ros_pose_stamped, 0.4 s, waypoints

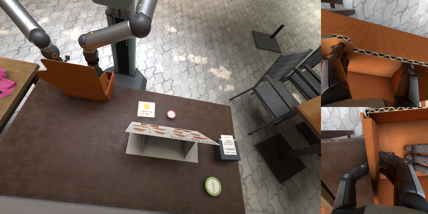R 517 -185 38, -1 3 -100, -4 100 3, 13, tips 0 -13 142, 23 17 146, 0 17 146, -23 17 146. L 493 -21 19, 18 1 -98, -19 98 -3, 126, tips 0 76 145, 23 -75 146, 0 -74 147, -23 -74 147. Base. Camera 1051 328 883, -48 9 -87, -12 98 16
right_pose: {position: {x: 0.5169, y: -0.1851, z: 0.0377}, orientation: {x: 0.020, y: -1.000, z: -0.014, w: 0.004}}
right_gripper: {position: 0.0128}
right_thumb: {thumb_x: 0.0000, thumb_y: -0.0130, thumb_z: 0.1425}
right_index: {index_x: 0.0230, index_y: 0.0174, index_z: 0.1460}
right_middle: {middle_x: 0.0000, middle_y: 0.0174, middle_z: 0.1463}
right_ring: {ring_x: -0.0230, ring_y: 0.0174, ring_z: 0.1460}
left_pose: {position: {x: 0.4934, y: -0.0208, z: 0.0191}, orientation: {x: -0.096, y: 0.991, z: -0.006, w: 0.089}}
left_gripper: {position: 0.1261}
left_thumb: {thumb_x: 0.0000, thumb_y: 0.0763, thumb_z: 0.1446}
left_index: {index_x: 0.0230, index_y: -0.0746, index_z: 0.1461}
left_middle: {middle_x: 0.0000, middle_y: -0.0742, middle_z: 0.1467}
left_ring: {ring_x: -0.0230, ring_y: -0.0737, ring_z: 0.1470}
base: {forward: 0.0000, left: 0.0000, turn_left: 0.000}

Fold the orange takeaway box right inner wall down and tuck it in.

right_pose: {position: {x: 0.5181, y: -0.1853, z: 0.0397}, orientation: {x: 0.019, y: -1.000, z: -0.013, w: 0.003}}
right_gripper: {position: 0.0000}
right_thumb: {thumb_x: 0.0000, thumb_y: 0.0064, thumb_z: 0.1334}
right_index: {index_x: 0.0230, index_y: 0.0043, index_z: 0.1426}
right_middle: {middle_x: 0.0000, middle_y: 0.0051, middle_z: 0.1424}
right_ring: {ring_x: -0.0230, ring_y: 0.0051, ring_z: 0.1421}
left_pose: {position: {x: 0.4932, y: -0.0201, z: 0.0103}, orientation: {x: -0.097, y: 0.991, z: -0.014, w: 0.091}}
left_gripper: {position: 0.1174}
left_thumb: {thumb_x: 0.0000, thumb_y: 0.0624, thumb_z: 0.1496}
left_index: {index_x: 0.0230, index_y: -0.0626, index_z: 0.1510}
left_middle: {middle_x: 0.0000, middle_y: -0.0736, middle_z: 0.1467}
left_ring: {ring_x: -0.0230, ring_y: -0.0731, ring_z: 0.1467}
base: {forward: 0.0001, left: 0.0002, turn_left: 0.000}
